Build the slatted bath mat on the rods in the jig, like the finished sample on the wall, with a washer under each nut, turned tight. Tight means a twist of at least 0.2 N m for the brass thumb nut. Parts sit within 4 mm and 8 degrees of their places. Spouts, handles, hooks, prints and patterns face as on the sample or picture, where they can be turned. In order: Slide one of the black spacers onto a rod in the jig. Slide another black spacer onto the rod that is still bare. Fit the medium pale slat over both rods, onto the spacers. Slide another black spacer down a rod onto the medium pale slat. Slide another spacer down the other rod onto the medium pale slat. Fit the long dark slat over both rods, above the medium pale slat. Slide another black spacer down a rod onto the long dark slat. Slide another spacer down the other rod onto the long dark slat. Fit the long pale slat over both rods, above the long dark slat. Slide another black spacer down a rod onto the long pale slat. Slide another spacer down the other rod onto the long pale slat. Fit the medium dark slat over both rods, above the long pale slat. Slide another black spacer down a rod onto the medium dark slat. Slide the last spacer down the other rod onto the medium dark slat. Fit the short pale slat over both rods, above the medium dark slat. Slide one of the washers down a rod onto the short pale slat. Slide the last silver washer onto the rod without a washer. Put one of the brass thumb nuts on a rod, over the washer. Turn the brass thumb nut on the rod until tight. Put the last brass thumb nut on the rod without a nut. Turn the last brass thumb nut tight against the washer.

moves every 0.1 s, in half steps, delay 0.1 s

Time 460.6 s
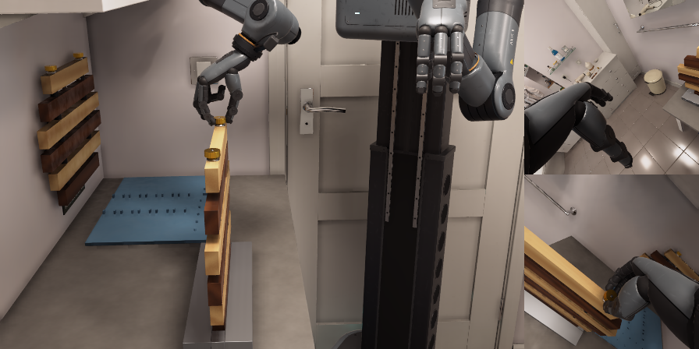C520 R480571534501600500400501494017t514530623i525563624m506564624r487540564e461500613 L568542478500600500523500597096t517513622i529394623m506393625r482393621e616564538

R500500502500526500500r500500497
R498500502500526500500i499487495m500488494
R500500502500524500500r500500497
R500500502502524500500
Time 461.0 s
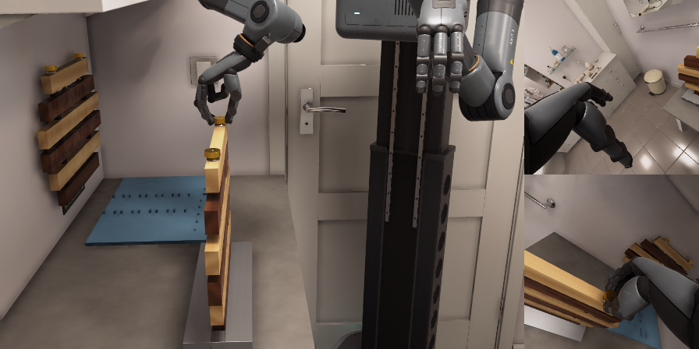C520 R480571534500600500401500514017t514530623i525563624m506564624r487540561e462502609 L568542478500600500523500597096t517513622i529394623m506393625r482393621e616564538

R500500502502522500500t508525490m500488495r500501497
R498498502500516500500
R500498502500510500500
R500500502500508500500t509526491r500501499 L500498502
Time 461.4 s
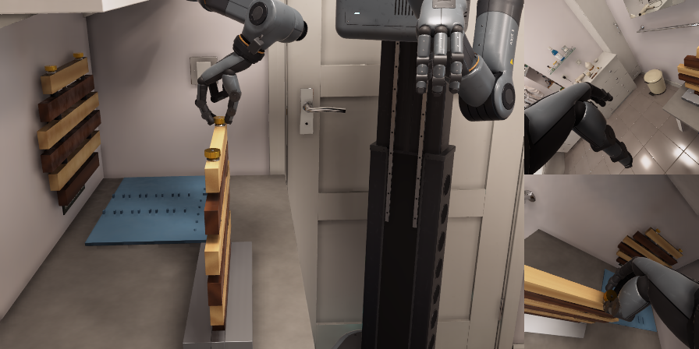C520 R480571534501600500404500527017t514530623i525563624m506564624r487541558e463504606 L568542478500600500523500597096t517513622i529394623m506393625r482393621e616564538

R500498502500508500500
R500498502500508500500
R500500502500508500500
hold
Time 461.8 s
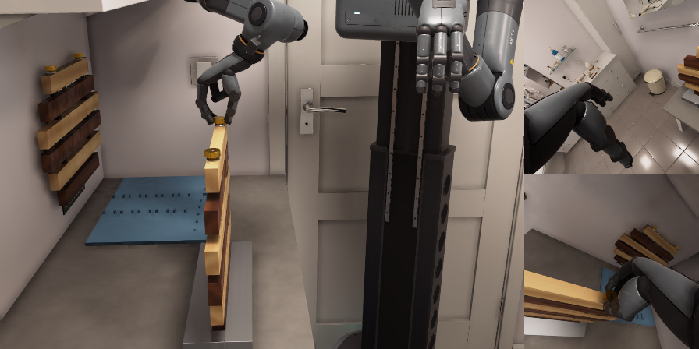C520 R480571534500600500405500532017t514530623i525563624m506563624r487542557e463505605 L568542478500600500523500597096t517513622i529394623m506393625r482393621e616564538

Rt510526490m500489496r500501499
hold
hold
R500500502500512500500e501496494
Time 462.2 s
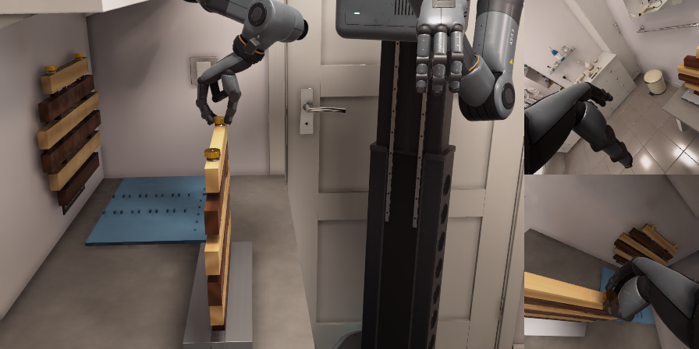C520 R480571534500600501405500532017t515530623i525564624m506563624r486543556e464505605 L568542478500600500523500597096t517513622i529394623m506393625r482393621e616564538

R500500502500522500500e505492484
R500500500500518500500
hold
hold
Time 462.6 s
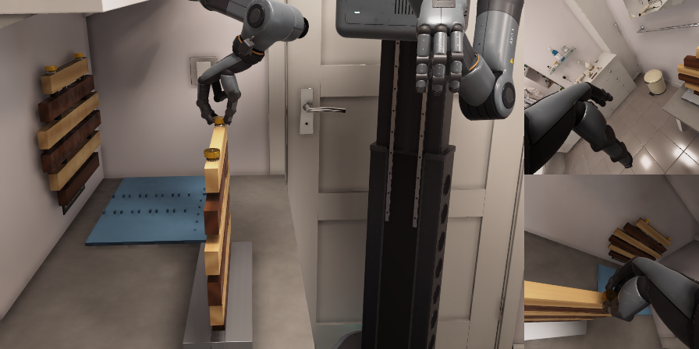C520 R480571535500600500409500542017t515530623i525564624m506563624r486543556e464504603 L568542478500600500523500597096t517513622i529394623m506393625r482393621e616563538

R498500500500512500500e501488492
R500500500500522500500e503476484
R500500498500516500500
hold
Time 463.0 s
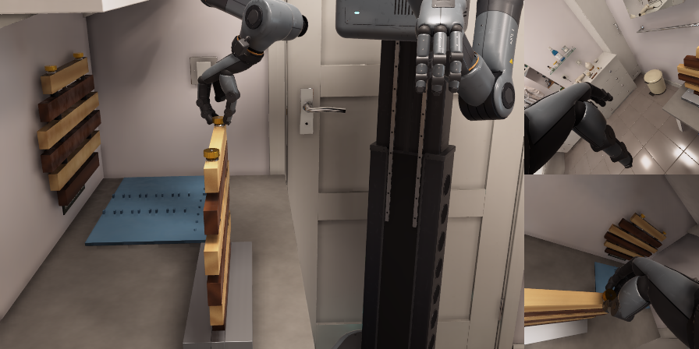C520 R479571535500600500413500550017t516530623i525564624m506563624r486543556e464501601 L568542478500600500523500597096t517513622i529394623m506393625r482393621e616564538

hold
Rt510526490i499486495
R500500500500500500500t508520494i499489497m500492497
R502500500500490500500t503507498i500496499m500497499
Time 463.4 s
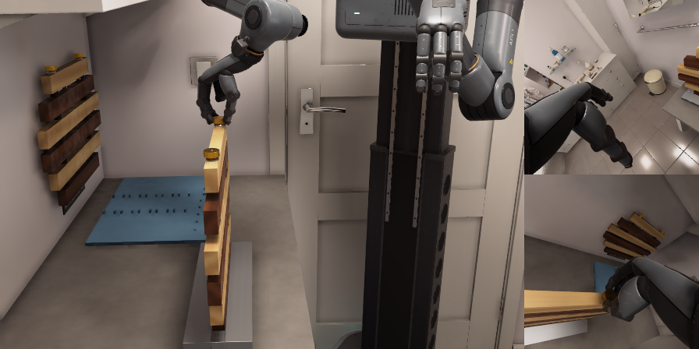C520 R479571535500600500414500550017t516530623i525564624m506563624r486543556e465501600 L568542478500600499523500597096t517513622i529394623m506393625r482393621e616564538

R502500502500482500500t500499500i500501500m500501500
R500500502500482500500t500499500i500501500
R500500500500486500500t500499500i500502500m500502500
R500500500500490500500t500498500i500502500m500503500
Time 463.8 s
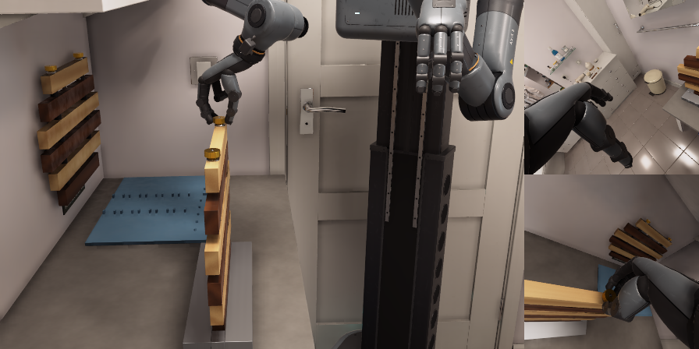C520 R480571535500600500408500540021t515528623i525566625m506564624r486543556e464500602 L568542478500600500523500597096t517513622i529394623m506393625r482393621e616564538

R500500500500494500500t500494500i501505500m500507500r500499502
R500500498t501491500i501508500m500509500r500499505
R498500498500498500500t501493500i501505500r500499505
R498500498t501497500r500499505
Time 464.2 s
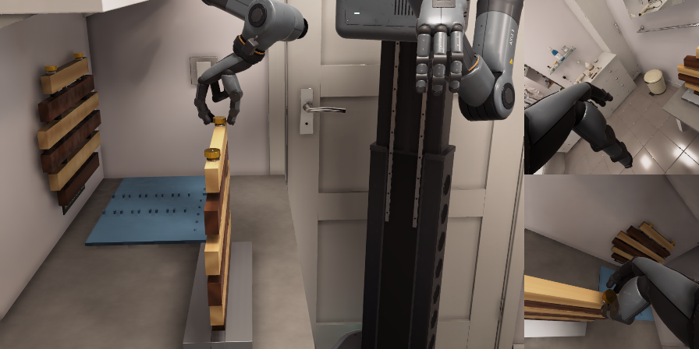C520 R480571535500600500407500536035t516521623i526573625m506572624r487542559e464500603 L568542478500600500523500597096t517513622i529394623m506393625r482393621e616564538

Rr500499505
Rr500499505
hold
R500496500500498500500
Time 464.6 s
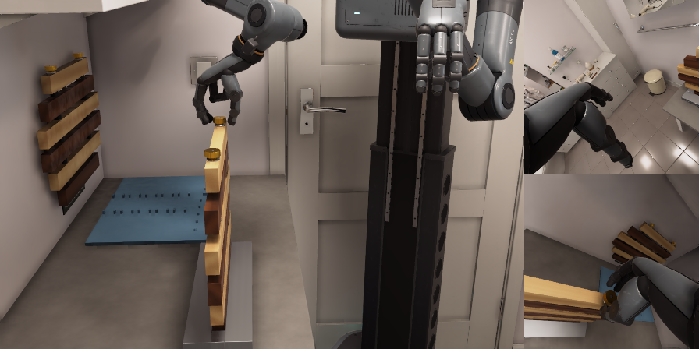C520 R479571535500600500406500535038t517519623i526574625m506574624r487541566e464500603 L568542478500600500523500597096t517513622i529394623m506393625r482393621e616564538

R500484500500494500500
R504468500500490500500
R515452493500480500500
R529444483500472500500t500497500i500503500m500503500
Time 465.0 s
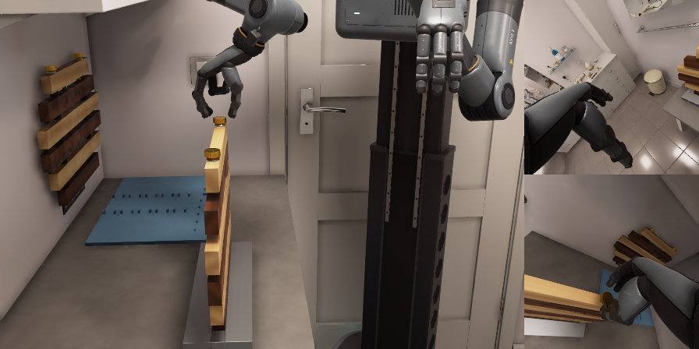C520 R480566534500600500404500529038t517519623i526574625m506574624r487540566e463498604 L568542478500600500523500597096t517513622i529394623m506393625r482393621e616564538

R542450474500468500500t500491500i501509500m500509500e505476486
R551462467500466500500t500486500i501514500m500514500e508476475
R551470467500464500500t500487500i501513500m500513500e510486475
R549472467500464500500e506490479
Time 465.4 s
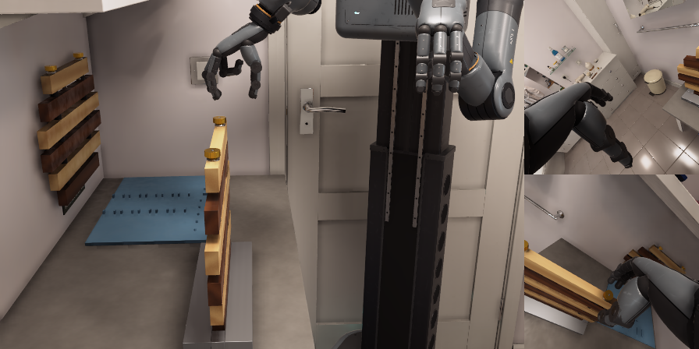C520 R490556528500600500400500504059t517509623i527585625m506585624r487540566e464493601 L568542478500600499523500597096t517513622i529394623m506393625r482393621e616564538

R547472470500468500500m500503500e508490477
R546472472500470500500e512488475
R538480478500478498500
R527484483500486498500
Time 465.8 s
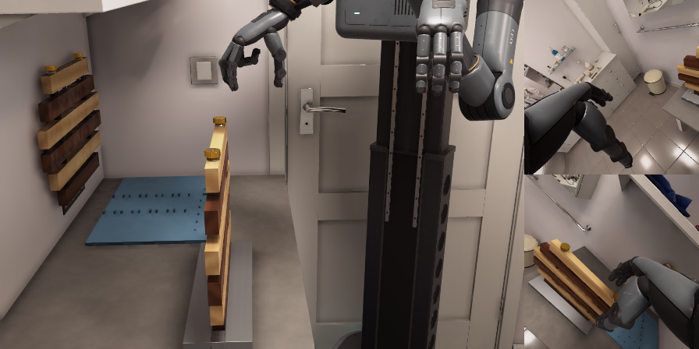C520 R500550521500600501402500480070t516503623i527590625m506590624r487540566e466491596 L568542478500600500523500597096t517513622i529394623m506393625r482393621e616564538

R513490491
hold
hold
hold
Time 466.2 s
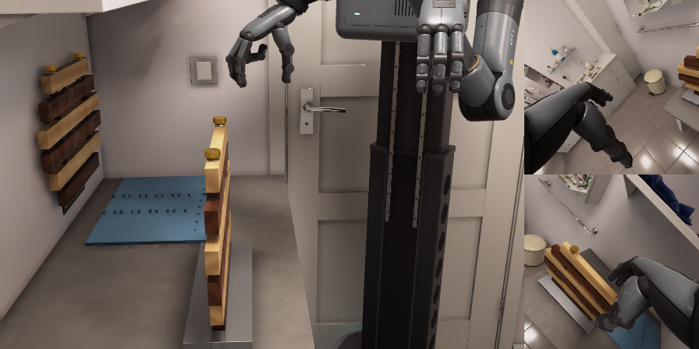C520 R502549520501600501403501476070t516503623i528590625m506590624r487540566e467490594 L568542478500600500523500597096t517513622i529394623m506393625r482393621e616564538

hold
hold
hold
hold
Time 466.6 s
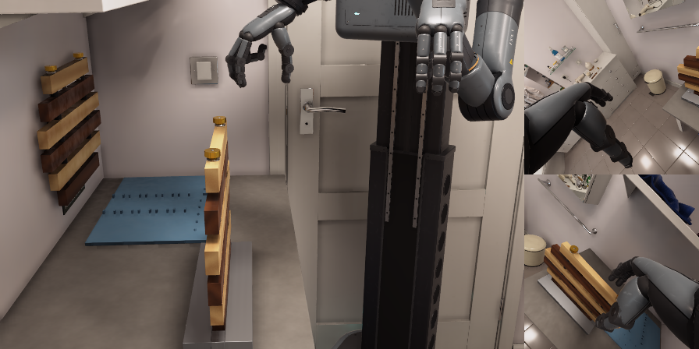C520 R502549520501600501403501476070t516503623i528590625m506590624r487540566e467490594 L568542478500600500523500597096t517513622i529394623m506393625r482393621e616564538

hold
hold
hold
hold
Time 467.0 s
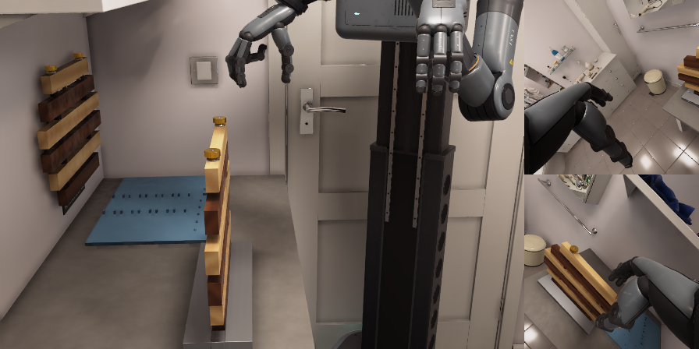C520 R502549520501600501403501476070t516503623i528590625m506590624r487540566e467490594 L568542478500600500523500597096t517513622i529394623m506393625r482393621e616564538

done
